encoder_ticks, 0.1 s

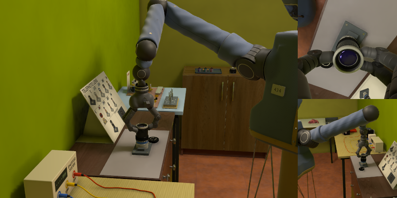R joints -30 120 23 129 -66 14 166, 556 -456 99, 0 0 -100, 93 -36 0, 45, tips 0 -35 160, 15 33 160, -15 33 160. Torso joints 576. Base. Camera 1377 703 670, -57 -77 -29, -80 60 -1
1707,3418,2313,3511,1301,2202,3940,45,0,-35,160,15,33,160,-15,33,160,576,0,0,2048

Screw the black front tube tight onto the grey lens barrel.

1713,3424,2304,3510,1308,2206,3769,49,0,-38,164,15,35,161,-15,34,161,576,0,0,2048
